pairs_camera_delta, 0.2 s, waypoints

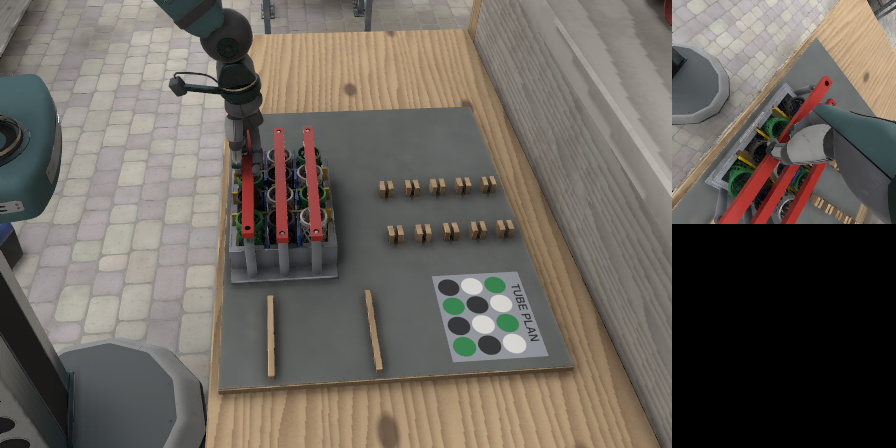R -146 -89 1057, 10 98 17, 6 -18 98, 0, tips 34 53 117, 21 42 64, 5 48 120. Base. Camera 843, 2 -70 -71

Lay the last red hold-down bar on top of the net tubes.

position x=+0 y=+0 z=+2 rotation rx=+0.5 ry=+0.8 rz=-0.4 thumb thumb_x=-5 thumb_y=-2 thumb_z=+1 index index_x=+0 index_y=-1 index_z=+0 middle middle_x=+0 middle_y=+1 middle_z=+0 | base forward=+0 left=+0 turn_left=+0.0
